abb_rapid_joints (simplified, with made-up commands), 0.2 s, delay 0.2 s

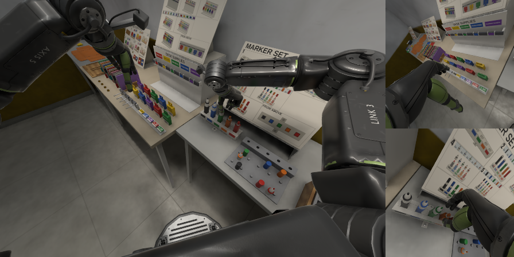R joints 107 39 -109 102 71 -102 126, 510 -259 141, 0 -1 -100, 39 -92 1, 29, tips 15 25 124, 23 69 125, 7 69 125, -10 41 64, -21 39 59. L joints 100 28 -70 91 -114 97 -123, 555 100 300, 0 0 -100, -100 0 0, 96, tips 15 12 123, 21 -106 124, 4 -106 125, -13 -107 122, -28 -104 102. Torso joints 377. Base. Camera 100 -17 523, 64 -14 -76, -21 -98 0
T_ROB_R: MoveAbsJ [107.2,39.4,-109.1,101.9,71.4,-102.4,126.0], v10, fine, tool0;
T_ROB_R: g_MoveTo 28.9;
T_ROB_R: Set_thumb [14.9,24.9,124.2];
T_ROB_R: Set_index [23.4,68.6,125.1];
T_ROB_R: Set_middle [6.6,69.1,125.3];
T_ROB_R: Set_ring [-9.6,40.7,63.9];
T_ROB_R: Set_little [-21.1,38.7,59.0];
T_ROB_L: MoveAbsJ [99.8,27.6,-69.6,90.6,-114.0,96.7,-122.8], v10, fine, tool0;
T_ROB_L: g_MoveTo 96.0;
T_ROB_L: Set_thumb [15.1,12.0,123.1];
T_ROB_L: Set_index [21.1,-105.6,124.2];
T_ROB_L: Set_middle [3.9,-106.2,125.3];
T_ROB_L: Set_ring [-12.6,-106.9,121.5];
T_ROB_L: Set_little [-28.1,-104.4,102.2];
Set_torso [377.4];
Set_base [0.0,0.0,0.0];

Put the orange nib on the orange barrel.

T_ROB_R: MoveAbsJ [109.9,54.7,-111.4,122.7,60.6,-88.7,105.0], v500, fine, tool0;
T_ROB_R: g_MoveTo 29.2;
T_ROB_R: Set_thumb [14.4,24.1,124.2];
T_ROB_R: Set_index [23.4,68.5,125.1];
T_ROB_R: Set_middle [6.5,69.6,125.3];
T_ROB_R: Set_ring [-9.5,40.6,66.5];
T_ROB_R: Set_little [-21.2,38.7,59.5];
T_ROB_L: MoveAbsJ [99.8,27.6,-69.6,90.5,-114.1,96.6,-122.9], v10, fine, tool0;
